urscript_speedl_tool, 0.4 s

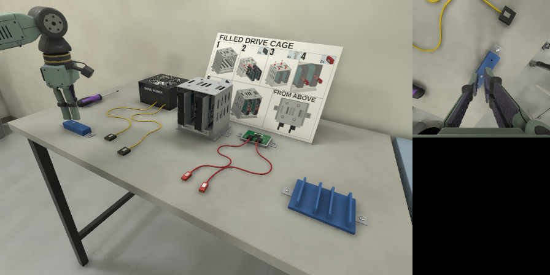R -391 310 639, 0 100 0, 2 0 -100, 12. Base. Camera 368, 2 51 86, 100 -4 0

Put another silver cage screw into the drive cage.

speedl(in_tool([0.000, 0.000, 0.015, 0.00, 0.00, 0.00]), a=5)
rq_move(229)
set_base([0.000, 0.000, 0.000])
